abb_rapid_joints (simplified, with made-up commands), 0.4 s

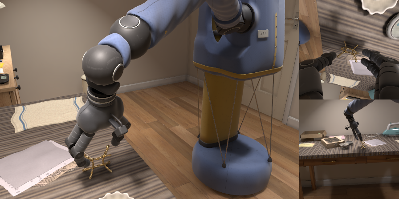R joints -59 134 -44 47 4 77 -158, 522 -1097 96, -38 2 -93, 19 -98 -9, 74, tips 0 -49 176, 15 47 178, -15 47 178. Torso joints 500. Camera 1073 -1244 458, -82 44 -38, 48 88 -1
MoveAbsJ [-58.8,134.5,-44.3,47.4,4.0,77.1,-158.0], v10, fine, tool0;
g_MoveTo 74.3;
Set_thumb [0.0,-49.4,176.3];
Set_index [15.2,47.4,177.9];
Set_middle [-15.2,47.4,177.9];
Set_torso [499.8];

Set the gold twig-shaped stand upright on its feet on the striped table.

MoveAbsJ [-60.1,133.8,-43.8,49.8,4.9,73.4,-157.3], v150, fine, tool0;
g_MoveTo 75.1;
Set_thumb [0.0,-49.9,176.3];
Set_index [15.2,47.7,178.0];
Set_middle [-15.2,47.8,178.0];
